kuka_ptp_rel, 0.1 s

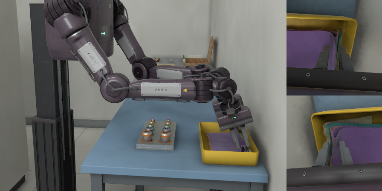R joints 31 -2 -13 63 -10 -73 -75, 667 -113 53, 34 5 -94, -93 -14 -35, 20. L joints 30 -3 -26 66 3 -77 -59, 640 65 53, 34 5 -94, 93 13 34, 20. Torso joints 844. Base. Camera 629 -1294 493, -25 94 -23, 97 26 0

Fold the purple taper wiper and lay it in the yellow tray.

R: PTP_REL {A1 -0.43, A2 -0.13, A3 0.49, A4 2.61, A5 -0.53, A6 -2.25, A7 0.16}
L: PTP_REL {A1 -0.14, A2 0.21, A3 0.07, A4 2.21, A5 -0.15, A6 -1.99, A7 0.03}
